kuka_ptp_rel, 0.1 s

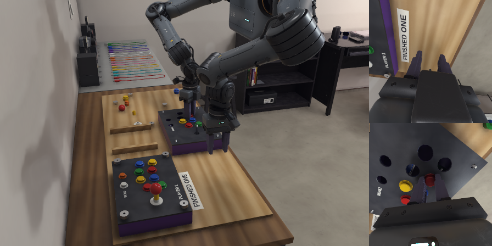R joints 68 25 -116 118 -67 -33 50, 253 -105 78, 0 0 -100, -76 -65 0, 24. L joints 84 66 -123 132 -61 -26 60, 268 298 142, 0 0 -100, -100 0 0, 40. Torso joints 708. Base. Camera 597 1168 720, -22 -86 -46, -97 25 0

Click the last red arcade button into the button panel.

R: PTP_REL {A1 0.01, A2 -0.02, A3 0.01, A4 0.05, A5 -0.08, A6 -0.03, A7 0.13}
R: GRIP(38.5)
